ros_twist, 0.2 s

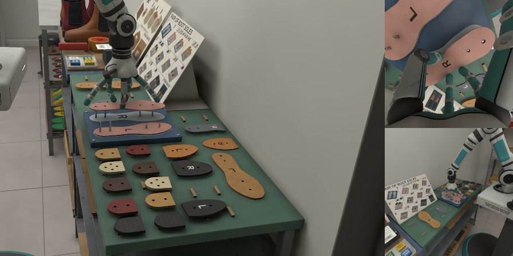R 454 164 73, 0 0 -100, -12 99 0, 46, tips 0 -30 148, 112 -36 129, 18 25 147, -17 26 147, -111 -36 129. Base. Camera 393 -1233 641, 19 89 -42, 98 -18 8

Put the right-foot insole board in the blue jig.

twist: {linear: {x: 0.001, y: 0.001, z: -0.023}, angular: {x: 0.00, y: 0.00, z: 0.00}}
gripper: {position: 0.031}
thumb: {thumb_x: 0.000, thumb_y: 0.000, thumb_z: 0.000}
index: {index_x: 0.000, index_y: 0.000, index_z: 0.000}
middle: {middle_x: 0.000, middle_y: 0.000, middle_z: 0.000}
ring: {ring_x: 0.000, ring_y: 0.000, ring_z: 0.000}
little: {little_x: 0.000, little_y: 0.000, little_z: 0.000}
cmd_vel: {linear: {x: 0.000, y: 0.000}, angular: {z: 0.00}}
